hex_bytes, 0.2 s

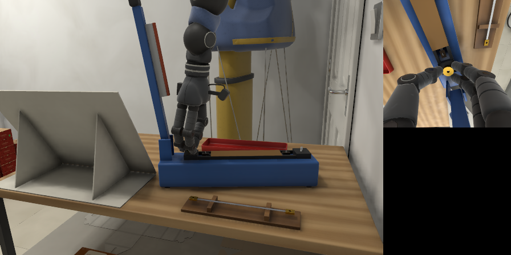R -11 247 738, -12 99 5, -45 -1 -89, 17, tips 0 -21 177, 15 19 178, -15 19 178. Base. Camera 356, -1 27 96, 100 4 0

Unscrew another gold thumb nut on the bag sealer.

7F57FF8047E7802730FCC80086C7E18007B87E18007F67EE800800800
